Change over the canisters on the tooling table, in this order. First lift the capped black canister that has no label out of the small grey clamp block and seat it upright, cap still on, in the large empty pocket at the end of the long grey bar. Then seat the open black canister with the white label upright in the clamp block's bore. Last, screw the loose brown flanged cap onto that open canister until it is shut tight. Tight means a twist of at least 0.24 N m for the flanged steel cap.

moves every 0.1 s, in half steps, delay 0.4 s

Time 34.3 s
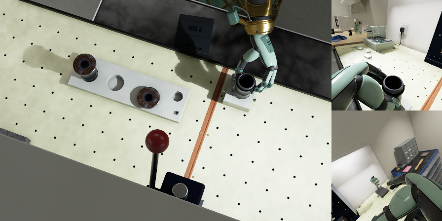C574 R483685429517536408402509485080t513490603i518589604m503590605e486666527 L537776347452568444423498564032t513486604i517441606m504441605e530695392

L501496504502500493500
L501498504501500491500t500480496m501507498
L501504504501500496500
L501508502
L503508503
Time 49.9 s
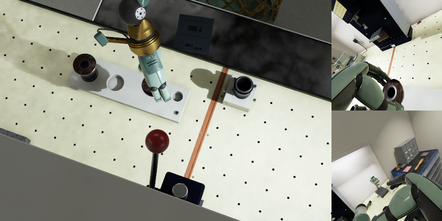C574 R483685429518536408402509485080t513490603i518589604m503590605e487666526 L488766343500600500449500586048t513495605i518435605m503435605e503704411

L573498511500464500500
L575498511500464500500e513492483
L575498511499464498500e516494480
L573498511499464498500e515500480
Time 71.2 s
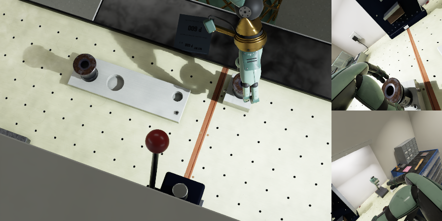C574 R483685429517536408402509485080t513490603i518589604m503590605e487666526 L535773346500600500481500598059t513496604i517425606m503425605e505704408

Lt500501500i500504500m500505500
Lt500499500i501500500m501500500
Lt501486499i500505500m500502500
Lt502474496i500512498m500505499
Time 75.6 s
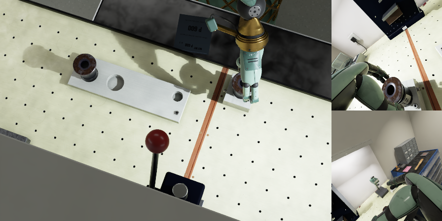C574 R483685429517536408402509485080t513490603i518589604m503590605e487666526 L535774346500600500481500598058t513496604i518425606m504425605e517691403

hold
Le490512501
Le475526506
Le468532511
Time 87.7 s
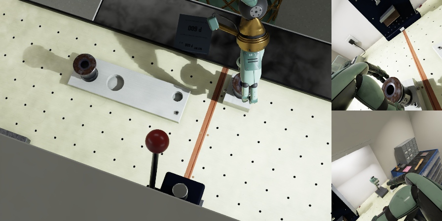C574 R483685429517536408402509485080t513490603i518589604m503590605e487666526 L535774346500600500481500598059t513497605i518425606m504425605e516691403

Le494510500
Le481520506
Le472530510
Le466540511
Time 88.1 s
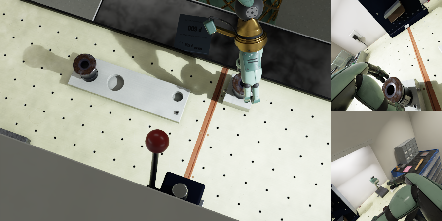C574 R483685429517536408402509485080t513490603i518589604m503590605e487666526 L535774346500600500479500598059t513497605i518425606m504425605e516691403

Le465548514
Le467552515
hold
Le492516503
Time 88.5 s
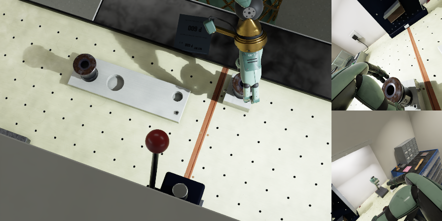C574 R483685429517536408402509485080t513490603i518589604m503590605e487666526 L535774346500600500479500598059t513497605i518425606m504425605e510697406

hold
hold
hold
Lt500495500i500503500m500505500
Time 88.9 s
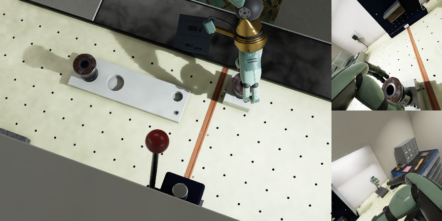C574 R483685429517536408402509485080t513490603i518589604m503590605e487666526 L535774346500600501480500598059t513497605i518425606m504425605e506703408

hold
Lt500495500i500503500m500505500
Lt500501500i500503500m500505500
Li500503500m500505500
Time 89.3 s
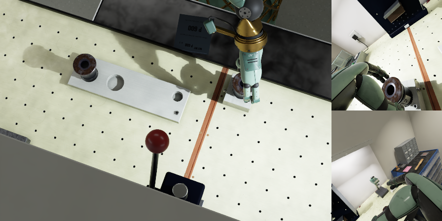C574 R483685429517536408402509485080t513490603i518589604m503590605e487666526 L535774346500600500479500598057t513495605i518425606m504426605e505704408

Li500504500m499500500
Lm500499500
Li500504500
Lt500493500m500503499
Lt501481498i499511498m500507498
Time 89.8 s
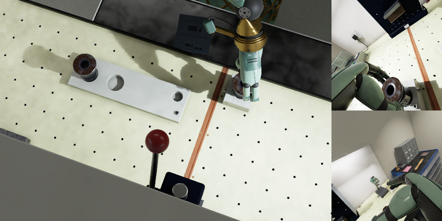C574 R483685429517536408402509485080t513490603i518589604m503590605e487666526 L535774346500600500480500598051t513495605i518430606m504432606e505704408

Lt502470495i499518497m500511498
Lt502470494i499519496
L500498500504500499500t502469493i499521496m500512498
L493498492513500494500i499521495
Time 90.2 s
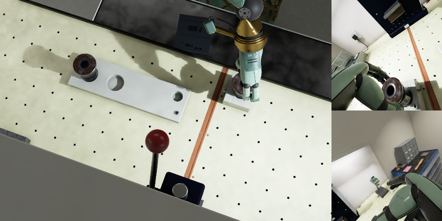C574 R483685429518536408402509485080t513490603i518589604m503590605e487666527 L535774346500600500479500598049t513493605i518432606m503432605e505704408

L489496485516504490500e523480480
L492496488510516492500e523484480
L496496493506534498500e521490480
L495498497506562506500t502467493i500518496e529492473
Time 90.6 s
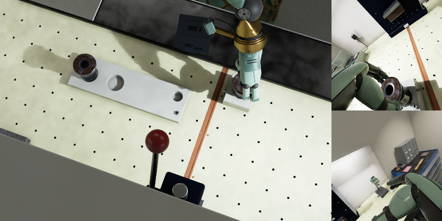C574 R483685429517536408402509485080t513490603i518589604m503590605e487666527 L535774346501600504479497598043t513490604i518434605m503435605e507703407

L495498497506586511500
L495496497504600513500
L496496499504608513500
L496496499504610513500e569518454
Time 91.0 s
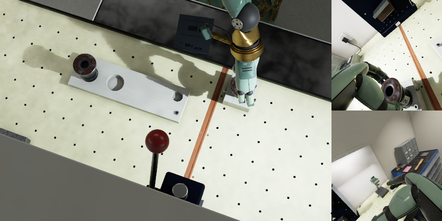C574 R483685429518536408402509485080t513490603i518589604m503590605e487666526 L534774344507599511492490599043t513492605i517436605m502436605e510700404

L496496499506606513500
L496496501506598513500
L496496501504586513500e558550470
L496496501503568509500
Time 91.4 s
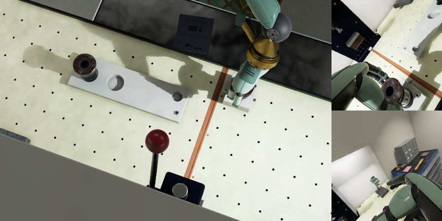C574 R483685429518536408402509485080t513490603i518589604m503590605e487666526 L534774344507599512560486579043t513493605i518436605m503437605e523699394

L497496503503548508500t498466492i499516496m501507498
L497496503500524506500
hold
L496496501499502503500
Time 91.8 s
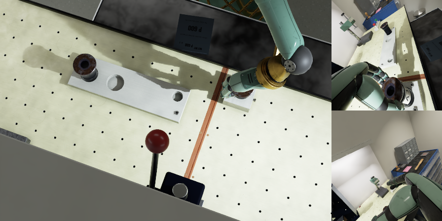C574 R483685429517536408402509485080t513490603i518589604m503590605e487666526 L533774344508599512599491511043t515493605i518436605m503438605e538709385

hold
hold
L499496511490502508500t497478497i499512498m500505499
L506496517483502512500t499495500i500503500m500501500
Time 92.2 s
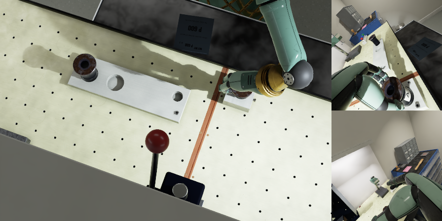C574 R483685429517536408402509485080t513490603i518589604m503590605e487666526 L534774344507599511600493496043t515492605i518435605m504437605e540712384

L506496519485500511500t501501500i500499500m500499500
L506496517490496508500t502502500i500498500m500499500
L504496513495476504500t502502500i500497500m500497500
L503496508498452501500t501504500i500495500m500493500
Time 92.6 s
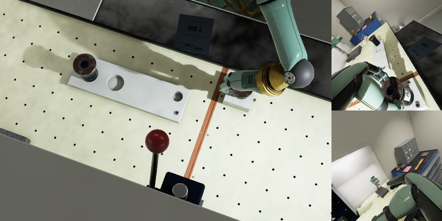C574 R483685429517536408402509485080t513490603i518589604m503590605e487666526 L534774345506599508600495495043t514492605i518435605m504436605e539710385

L501496504500430500500t499505500i499492500m500490500e470474516
L501498502500414500500t498501500i499494500m500491499
L500500500500406500500t498499500m500496500
L501500502500402500500t499498500m500500499e449474532
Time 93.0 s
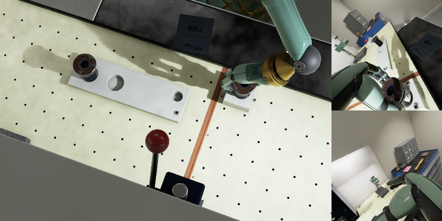C574 R483685429517536408402509485080t513490603i518589604m503590605e487666527 L535774347500600500600500509051t515496605i519432605m503433606e536702387

L503500501499400498500t499498500m500502500
L503500501499402498500
L503498503500408500500
L503498503500418500500
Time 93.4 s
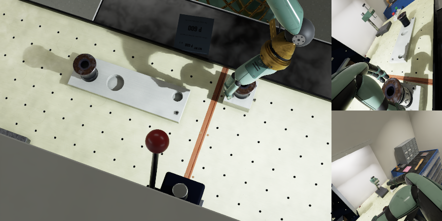C574 R483685429517536408402509485080t513490603i518589604m503590605e487666527 L534774346499600500573501569060t513498605i518425605m503424605e527694393

L503498501500436500500
L503498501500454500500
L503500503500476500500
L501500504
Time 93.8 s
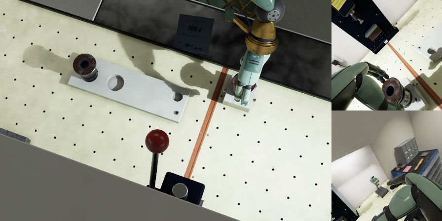C574 R483685429517536408402509485080t513490603i518589604m503590605e487666526 L535774346500600500516500599058t513496605i518425605m503426605e519692400

hold
hold
hold
Le490514501
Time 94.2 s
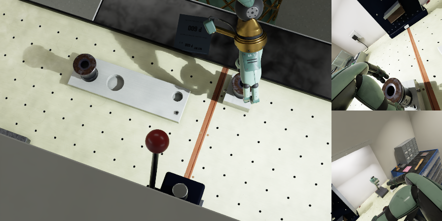C574 R483685429517536408402509485080t513490603i518589604m503590605e487665526 L535774346500600500479500598058t513496605i518425605m503426605e516691403

Le477524508
Le472530510
Le468538511
Le465546514
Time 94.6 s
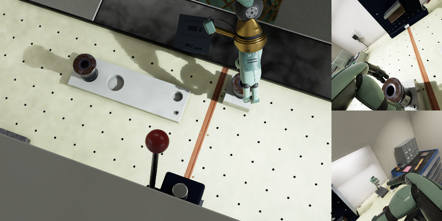C574 R483685429517536408402509485080t513490603i518589604m503590605e487666526 L535774346500600500479500598058t513496605i518425605m503426605e515692404

Le469548515
hold
hold
hold
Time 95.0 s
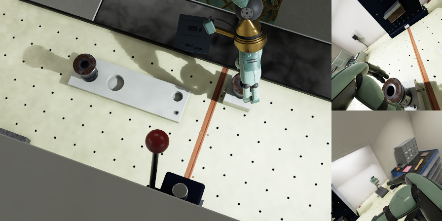C574 R483685429517536408402509485080t513490603i518589604m503590605e487666526 L535774346500600500479500598058t513496605i518425605m503426605e508700407

Lt500497500i500503500m500503500
Lt500496500i500505500m500505500
Lt500496500m500505500
Lt500501500i500505500m500505500
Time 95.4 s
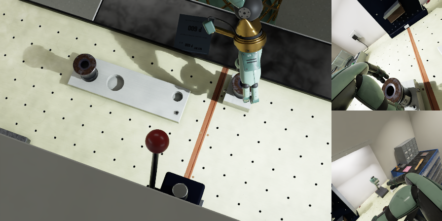C574 R483685429517536408402509485080t513490603i518589604m503590605e487666526 L535774346500600500479500598058t513496605i518425605m503426605e506703408

Li500505500m500505500
Li500505500m500501500
Lt500494500i500502500m500501500
Lt501481499i500508499m500504499
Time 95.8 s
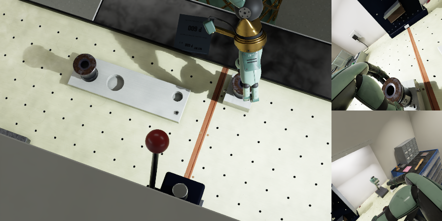C574 R483685429517536408402509485080t513490603i518589604m503590605e487666526 L535774346500600500479500598051t513494605i518430605m504431605e506703408

Lt502471495i500515497m500508498
Lt502469494i499518496m500510497
L501498502500498500500t502469493i499521495m500512497
L496498495509498495500i499522495m500512498e511488490
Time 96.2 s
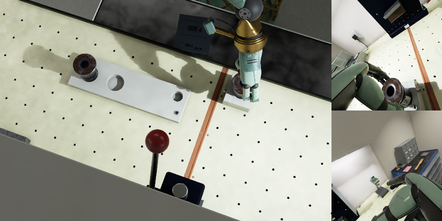C574 R483685428518536408402509485080t513490603i518589604m503590605e487666526 L535774346500600500479500598049t513495605i518432605m503432605e506703408

L493498485517500488500t503470493
L495496485513512489500e525482479
L497496492508528497500e525486479
L497498497506552504500t503467493i500518496m501508498e528490476
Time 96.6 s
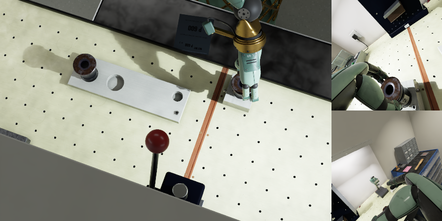C574 R483685429517536408402509485080t513490603i518589604m503590605e487666527 L534774346502600504478497598043t512490604i518434605m503435604e507702407

L495498497505574509500
L496496499504590511500
L496496499504602513500e559504455
L496496499504608513500
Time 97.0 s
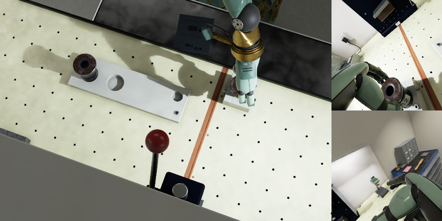C574 R483685429518536408402509485080t513490603i518589604m503590605e487666526 L534774344507599511500489599043t513492604i518436605m503437605e513698402

L496496501504610513500
L496496501504604513500
L497496503506594513500e559550468
L497496503504576511500
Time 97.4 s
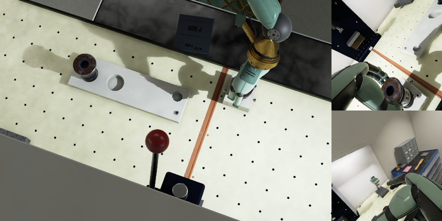C574 R483685429518536408402509485080t513490603i518589604m503590605e487666526 L534774344507599511567487573043t513493605i518436605m503437605e525699393

L497496503503558509500t499466492
L499496504500536506500
hold
hold
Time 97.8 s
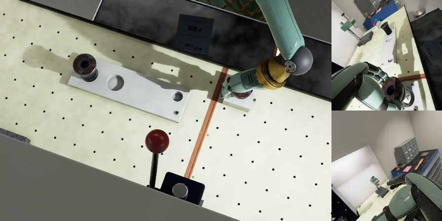C574 R483685429517536408402509485080t513490603i518589604m503590605e487666526 L533774344507599512598491517043t515492605i518436605m503438605e535705386

Lt498468493
Lt498471494i499517496m501507498
L501496508494502506500t499487499i499508499m500503499
L506496517485500511500t501500500i500499500m499500500
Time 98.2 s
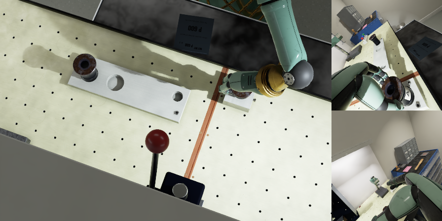C574 R483685429517536408402509485080t513490603i518589604m503590605e487666526 L534774344507599511600493496043t515492605i518435605m503437605e541711384

L507496521484500510500t501502500i500499500m500499500
L506496519487500506500t501502500i500497500m500498500
L504496513493484504500t500503500i500497500m500496500
L503496508497460503500t499505500i500493500m500490500e484484508
